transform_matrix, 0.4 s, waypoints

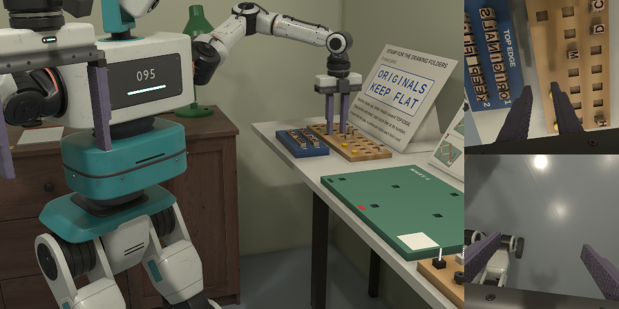R 417 -344 287, 0 0 -100, 0 -100 0, 128. L 235 611 65, 0 0 -100, 55 83 0, 30. Base. Camera 1031 -629 500, -67 67 -33, 71 70 -3
right matrix: 1.000 0.000 0.000 0.417 0.000 -1.000 0.000 -0.344 0.000 0.000 -1.000 0.287; gripper: 0.128
left matrix: -0.835 0.550 -0.005 0.235 0.550 0.835 0.004 0.611 0.006 0.001 -1.000 0.065; gripper: 0.030
base: 0.000 0.000 0.000

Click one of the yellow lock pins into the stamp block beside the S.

left matrix: -0.838 0.545 -0.004 0.263 0.545 0.838 0.003 0.614 0.005 0.000 -1.000 0.054
